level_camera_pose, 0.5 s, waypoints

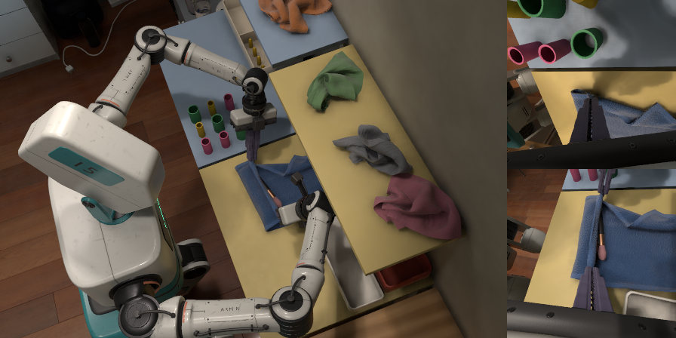R -43 1460 623, -41 87 29, 88 28 40, 3. L -130 1462 821, -12 91 -39, 89 27 37, 3. Base. Camera 1515, -8 88 47, 100 9 0
R489865406459587529588528540003 L468865455488591461589527537003 B500500500

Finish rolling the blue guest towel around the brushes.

R490865406459587529588528540013 L468865455488591460589528537018
